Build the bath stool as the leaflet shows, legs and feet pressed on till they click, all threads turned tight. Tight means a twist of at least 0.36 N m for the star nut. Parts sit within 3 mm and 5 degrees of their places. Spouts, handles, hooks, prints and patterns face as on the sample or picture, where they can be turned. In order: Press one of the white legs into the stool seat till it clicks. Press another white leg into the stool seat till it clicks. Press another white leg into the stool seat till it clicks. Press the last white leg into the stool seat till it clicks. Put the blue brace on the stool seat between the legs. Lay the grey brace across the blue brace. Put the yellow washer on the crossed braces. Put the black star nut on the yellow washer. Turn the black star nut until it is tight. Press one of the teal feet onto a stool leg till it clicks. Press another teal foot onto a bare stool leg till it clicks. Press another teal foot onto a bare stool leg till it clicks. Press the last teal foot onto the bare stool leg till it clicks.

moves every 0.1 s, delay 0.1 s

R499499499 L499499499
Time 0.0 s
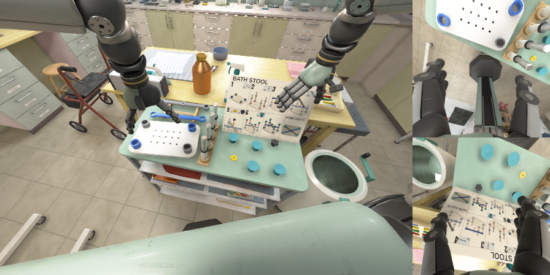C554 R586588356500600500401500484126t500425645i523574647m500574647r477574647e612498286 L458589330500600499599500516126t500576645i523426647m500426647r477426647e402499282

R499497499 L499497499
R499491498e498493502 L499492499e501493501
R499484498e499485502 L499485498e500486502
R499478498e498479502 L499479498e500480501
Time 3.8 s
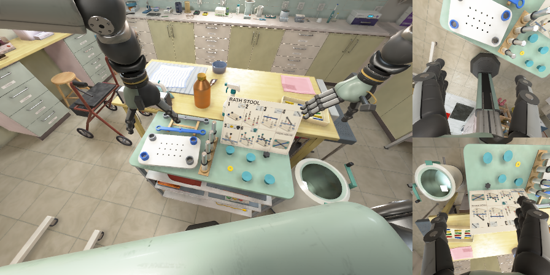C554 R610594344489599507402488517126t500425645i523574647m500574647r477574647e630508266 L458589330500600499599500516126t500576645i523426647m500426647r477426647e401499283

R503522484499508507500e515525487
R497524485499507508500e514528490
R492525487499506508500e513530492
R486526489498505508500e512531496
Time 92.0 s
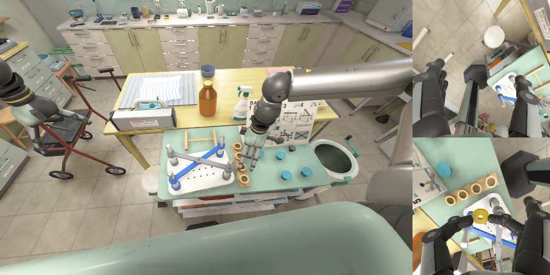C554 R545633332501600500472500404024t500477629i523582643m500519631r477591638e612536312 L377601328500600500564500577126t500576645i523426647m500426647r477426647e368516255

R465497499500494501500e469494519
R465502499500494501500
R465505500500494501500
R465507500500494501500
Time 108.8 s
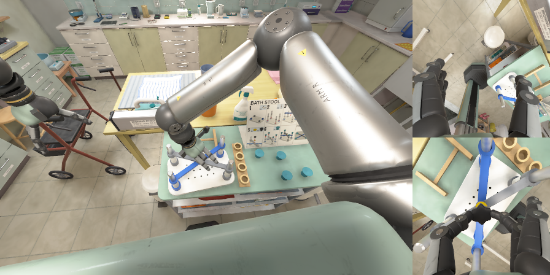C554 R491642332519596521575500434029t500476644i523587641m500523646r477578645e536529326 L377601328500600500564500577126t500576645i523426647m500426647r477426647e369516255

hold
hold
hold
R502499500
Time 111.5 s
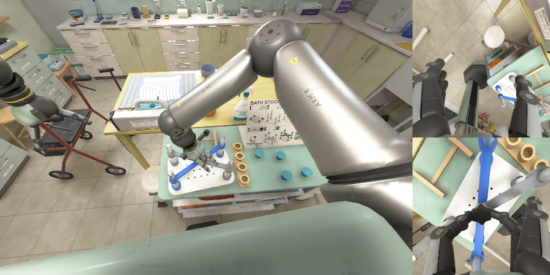C554 R492647333518596522575501434029t500476644i523587641m500523646r477578645e535533327 L377601328500600500564500577126t500576645i523426647m500426647r477426647e369516256

Rm500501500
Rt500500499
Rm500500499
Rt500496500i500501499m500504500r500502499
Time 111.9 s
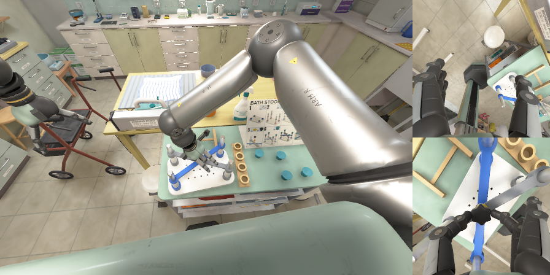C554 R492648333518596522575501434034t500474644i523587641m500525646r477578645e535533327 L377601328500600500564500577126t500576645i523426647m500426647r477426647e369516255

R501499499t500493501i500508494m500507500r500513493
Rt500492501i500512491r500516491
Rt500495501m500503501r500516490
Rt500498500i500509493m500501500r500512491
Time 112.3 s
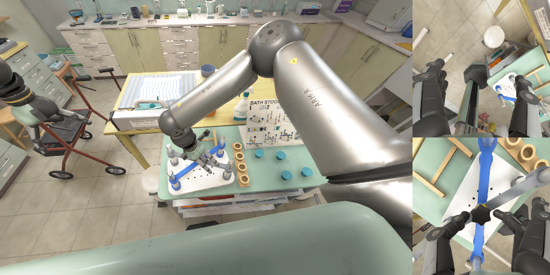C554 R492648333518596522575501434046t500467645i523596634m500531646r477593637e535533327 L377601328500600500564500577126t500576645i523426647m500426647r477426647e369516255

Ri500506495r500509493
Rr500506495
Rr500504497
Ri500501499
hold
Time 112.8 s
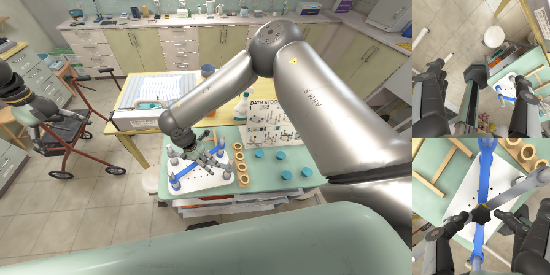C554 R492648333518596522575501434047t500467645i523602630m500531646r477603629e535533327 L377601328500600500564500577126t500576645i523426647m500426647r477426647e369516255

hold
R502499499498488501500
R502499499497476502500
R503498500496468502500
R503498500496465502500
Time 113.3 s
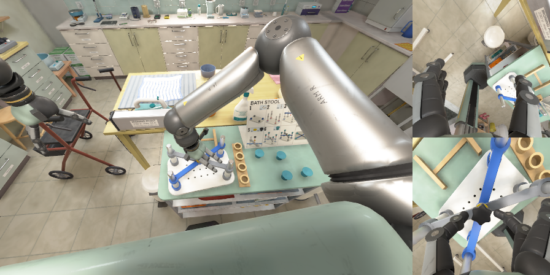C554 R492648333512597522588500453047t500467645i523602629m500531646r477603629e538531327 L377601328500600500564500577126t500576645i523426647m500426647r477426647e369516255

R503499500495463502500e519490501
R502499500495463501500
R502498500495463500500e521501503
R502498500495463499500e522506504
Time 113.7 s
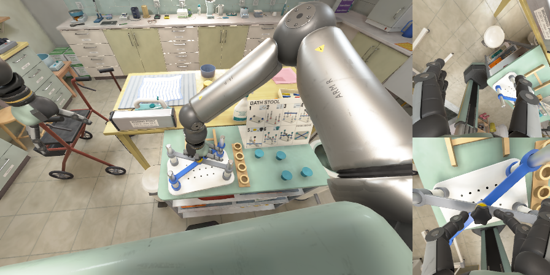C554 R492647334499599517599499513047t500467645i523602629m500531646r477603629e548527328 L377601328500600500564500577126t500576645i523426647m500426647r477426647e368517255

R502499500495463499500
R501499500496463499500
R501498500496463498500
R502498500497463497500t500501500m500499500
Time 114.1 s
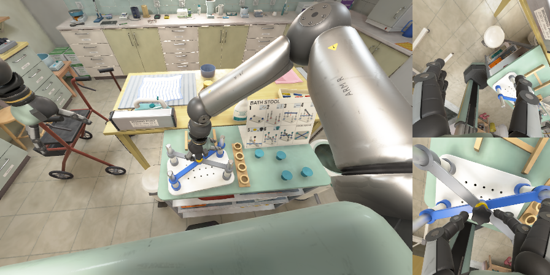C554 R492647333494599509581499558047t500467645i523602629m500531646r477603629e552527328 L377601328500600500564500577126t500576645i523426647m500426647r477426647e368516255

R501499500497463497500t500505500m500496500e497501500
R501499500497463496500
R502499500498466496500t500505500m500496500
R501499499499472496500t500505500m500496500
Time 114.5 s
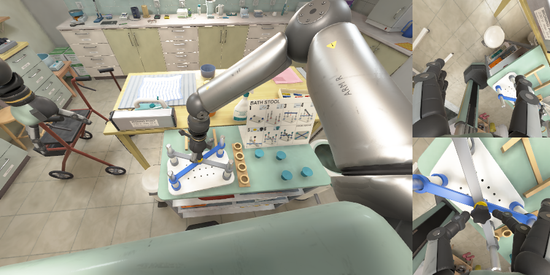C554 R492647334498600502533499594039t500471645i523602629m500528646r477603629e550525327 L377601328500600500564500577126t500576645i523426647m500426647r477426647e368516255

R501499499499483497500t500505500m500496500
R501499499t500505500m500496500
Rt500499500m500496500
Rt500501500m500499500
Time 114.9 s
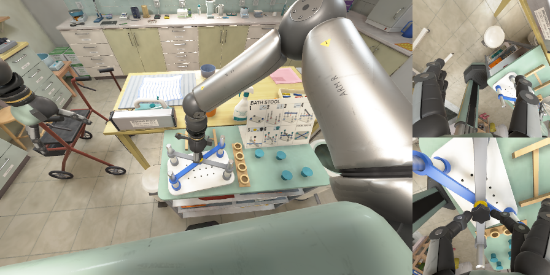C554 R492647334501600501519499598033t500473645i523602629m500524646r477603629e547524327 L377601328500600500564500577126t500576645i523426647m500426647r477426647e369516255

Rt500512496i500497502m500483494r500498501
Rt500525491i500494505m500468485r500496504
R501499499500503500500t500533485i500494505m500458476r500494505
R501499499501518500500t500531486i500494505m500459477r500494505
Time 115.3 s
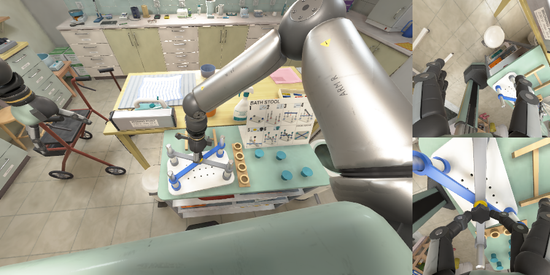C554 R492647334501600501519499598029t500475645i523599632m500522645r477600631e547524327 L377601328500600500564500577126t500576645i523426647m500426647r477426647e369516255

R502499499501535500500t500531486i500494505m500458477r500494505
R502499499500546501500i500493505m500458476r500494505
R502498500500552501500i500493504r500493505
R502499500500556500500i500493504
